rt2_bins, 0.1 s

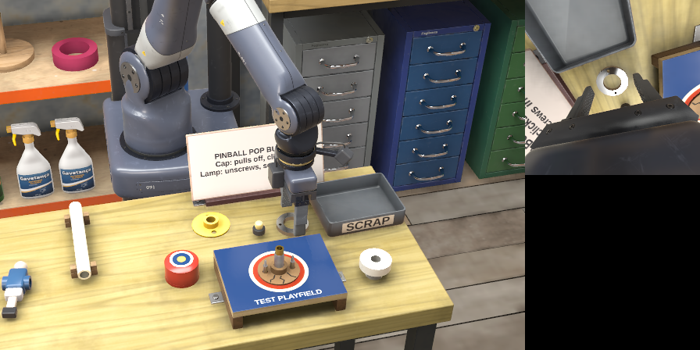R 418 206 28, 0 0 -100, 100 4 0, 74. Camera 1597 -119 1036, -78 18 -60, 21 98 2

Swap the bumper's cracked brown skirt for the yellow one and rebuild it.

0 135 125 141 128 128 128 102
